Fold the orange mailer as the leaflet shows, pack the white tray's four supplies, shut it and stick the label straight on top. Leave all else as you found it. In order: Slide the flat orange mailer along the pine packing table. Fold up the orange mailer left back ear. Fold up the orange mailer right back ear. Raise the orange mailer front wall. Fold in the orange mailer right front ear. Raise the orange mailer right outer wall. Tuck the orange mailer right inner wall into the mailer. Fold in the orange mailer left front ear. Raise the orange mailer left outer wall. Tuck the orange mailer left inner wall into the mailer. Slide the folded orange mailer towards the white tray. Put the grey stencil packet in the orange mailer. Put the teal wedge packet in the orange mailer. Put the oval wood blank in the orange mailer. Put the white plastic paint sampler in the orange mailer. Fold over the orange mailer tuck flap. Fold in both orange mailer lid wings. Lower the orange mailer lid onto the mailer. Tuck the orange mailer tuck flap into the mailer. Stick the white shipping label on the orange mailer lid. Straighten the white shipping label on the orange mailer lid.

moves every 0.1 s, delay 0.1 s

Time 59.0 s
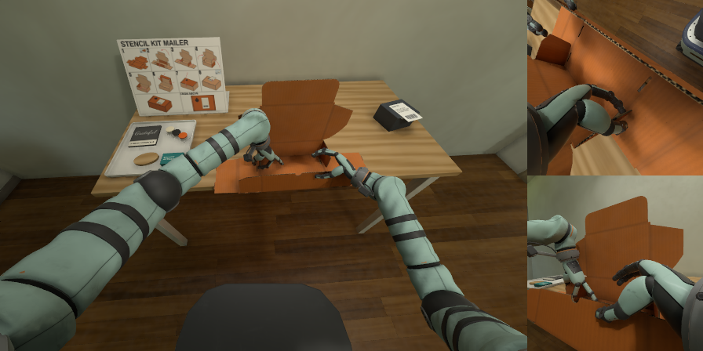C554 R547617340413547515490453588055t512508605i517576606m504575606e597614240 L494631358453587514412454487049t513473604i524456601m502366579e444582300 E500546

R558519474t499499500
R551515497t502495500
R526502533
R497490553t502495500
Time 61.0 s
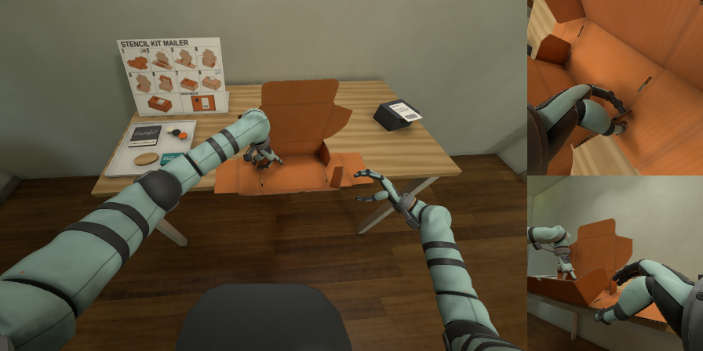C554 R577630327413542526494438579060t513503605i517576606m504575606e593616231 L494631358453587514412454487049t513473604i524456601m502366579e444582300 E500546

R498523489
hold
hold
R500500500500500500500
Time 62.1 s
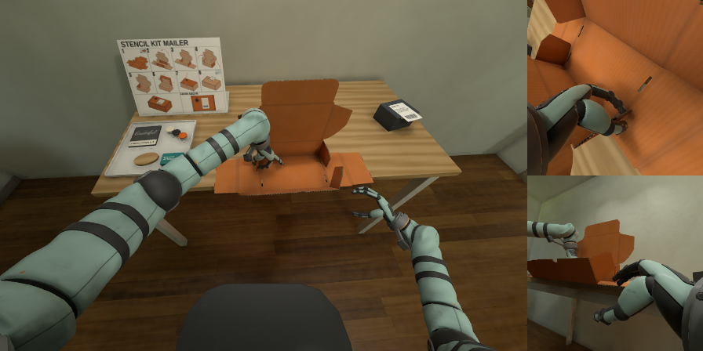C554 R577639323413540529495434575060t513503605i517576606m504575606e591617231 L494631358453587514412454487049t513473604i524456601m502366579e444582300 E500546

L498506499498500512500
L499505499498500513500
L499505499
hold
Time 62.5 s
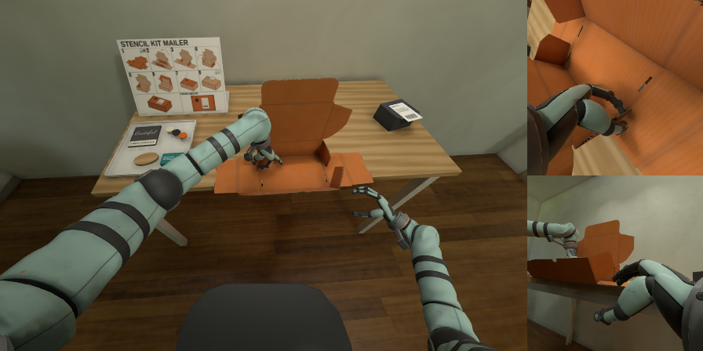C554 R577639323413540529495434575060t513503605i517576606m504575606e591617231 L494630358452586513413453487049t513473605i524455601m502366579e444581300 E500546

hold
R501512508
R501525518500499500500
R498524524e491498542 L498506499
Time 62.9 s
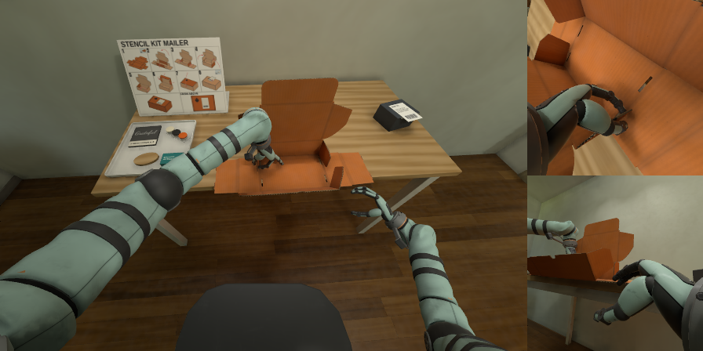C554 R578644327413539529495434575060t513503605i517576606m504575606e590617238 L494630358451586513413453487050t513473605i524455601m502366579e445581301 E500546

R496514525499500499500e491497536
R498491517495502501500
R499468507491505502500
R491454500488508504500
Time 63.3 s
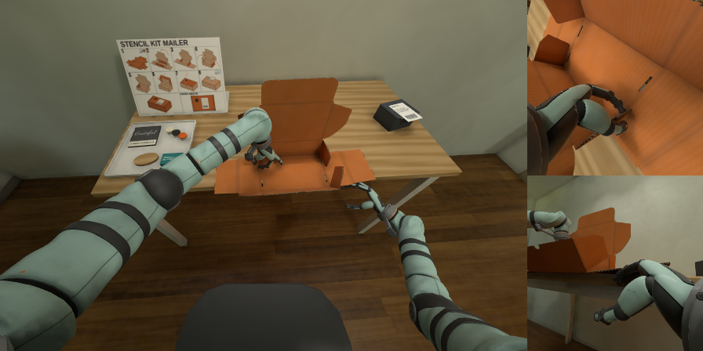C554 R576642334413540528498439580059t513503605i517575606m504575606e588617242 L494630358451586513413453487050t513473605i524455602m502366579e445581300 E500546

R480450498486511506500
R470456496485512507500i501502499 Lm502506507
R464466495486510507500i502503499 Lm504510512
R471480496492506505500 Lm505511513
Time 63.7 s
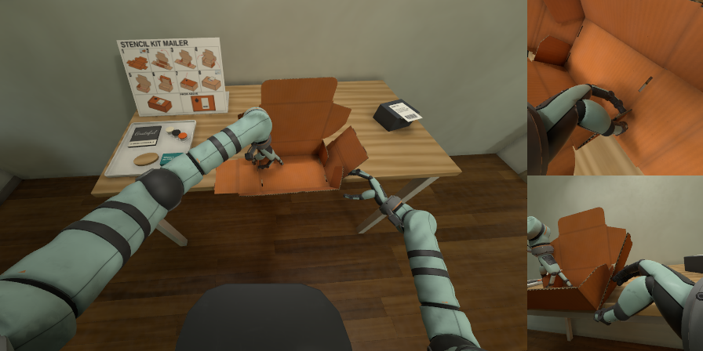C554 R565624333415540533517460590059t513503605i517575605m504575606e591617226 L494630358451586513413452487050t512473605i524455602m502366579e445581301 E500546

R481491498500503503500i502502500 Lm507511513
R488490506508507503500 Lm508511513
R491485513515512503500 Lm509512513
R493486516519512503500e456514508
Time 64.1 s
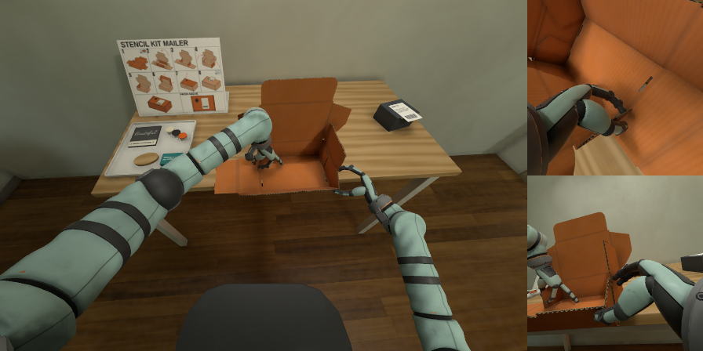C554 R559619336418532547529453583061t512502604i518577605m504575606e581621224 L494630358451586513413452486050t512473605i524455602m503367580e445581301 E500546

R494490516519509502500i501499500e464510513
R496496510512505501500e479505510
Rt500502500e491502505
hold
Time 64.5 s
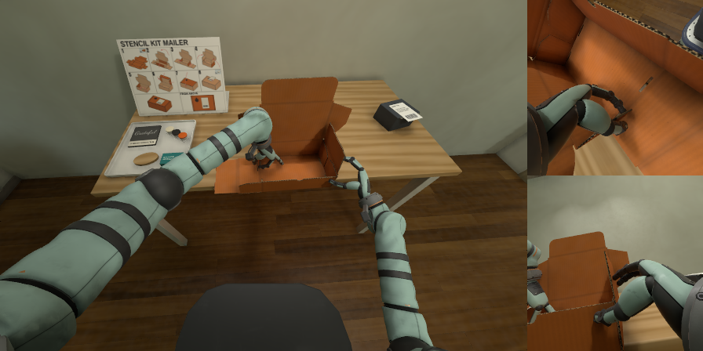C554 R557616340421521558537439571061t513502604i519576605m504575606e572623228 L494630358451586513413453486050t512473605i524455602m503367580e445581301 E500546

R500499501i500499500
Ri500499501
Rt500503501i499499501
R499499500502500499500
R498498498512497496500e495501507
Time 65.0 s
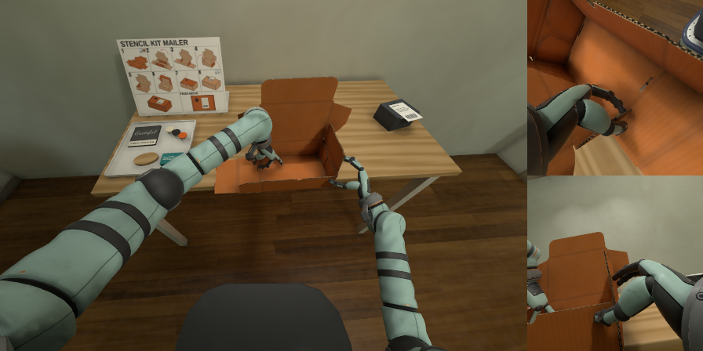C554 R557615340422520559536438570061t512502605i518576606m504575606e571623228 L494630358451586513413452486050t512473605i524455602m503367580e445581301 E500546

R497496497521493492500
R494494499518485484500t501503500
R489493502509477476500
R487495505497476469500e554481529
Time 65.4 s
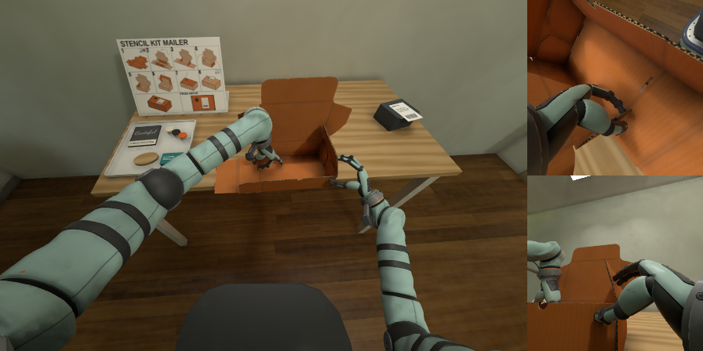C554 R555614339415527545505419558060t513503605i517576606m504575606e578622236 L494630358451586513413452486050t512473605i524455602m503367580e445581301 E500546

R486497506488479464500
R485500506483484462500t499503499i501499499
R486504506480490463500
R490506506478496465500e539456540
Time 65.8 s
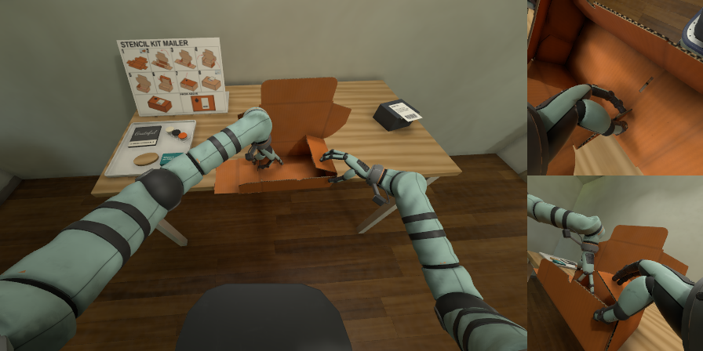C554 R549616340437576512451448570059t514504604i518575605m504577605e603607250 L494630358451586513413453486049t512473605i524455602m504367580e445581301 E500546

R493507504478499466500t498502500i500501500e524458543
R499510498484494467500m499499500
R505512493490486471500m499498500
R508510495500480481500t500499500
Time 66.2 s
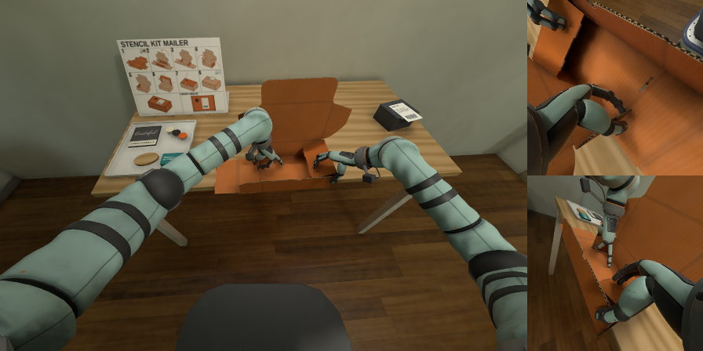C554 R550622339481597487429495570059t512505604i518576605m504578605e611591266 L495630358451586513413453486050t512473605i524455602m503367580e445581300 E500546

R509507501508476491500t500498500
R508507505511474495500m499496500
R507506508512474495500
R505505510512474495500m500497500
